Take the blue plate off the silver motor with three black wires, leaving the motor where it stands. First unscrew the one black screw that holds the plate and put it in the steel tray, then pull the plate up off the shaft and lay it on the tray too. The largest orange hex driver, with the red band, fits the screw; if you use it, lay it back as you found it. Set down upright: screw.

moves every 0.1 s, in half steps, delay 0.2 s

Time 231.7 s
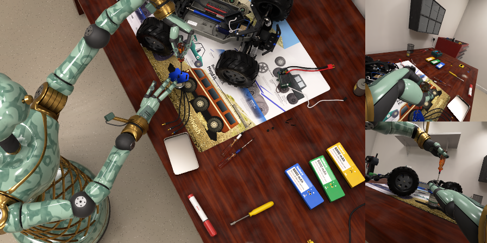C569 R468917430502569572576452543025t546587563i522620581m502629582e421898341 L491870441489556418401484503000t513465603i515458604m506461552e430871457

Rm501499503 Lt504469481i504524485
L495502496i505525484
Rm501498503 L495504496
Rm500498503 L494506498500496500500
Rm500498503 L494506498500482500500t504472483i504522487
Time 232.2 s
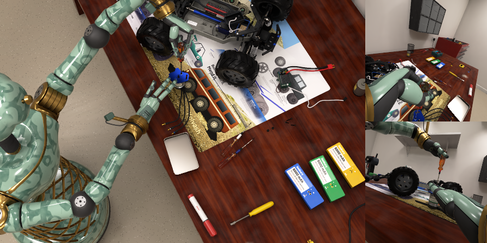C569 R467917431502569572576452543025t546587563i522620581m503629584e421898341 L491870441489556418401484502000t513465603i515458604m506461552e430872458

Rm500498503 L494506498500468500500t505469481i505524485
Rm500498503 L496506499500464500500
L499506498500462500500
L499506498498462499500t504469481
L499506498498462499500
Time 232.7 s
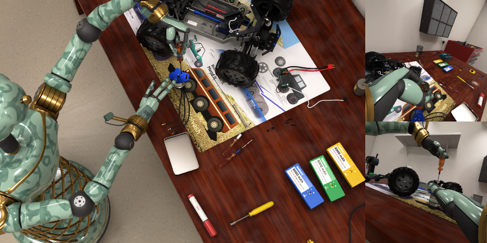C569 R467917431502569572576452543025t546587563i522620581m504629585e421898341 L491871441505556418403485483000t513465603i515458604m506461551e423878466

Rm499498502 L499506498500462500500
L497506497499462502500e498522506
L499506498498462501500
Rm499498503 L499506498500462500500
L499506498500462500500
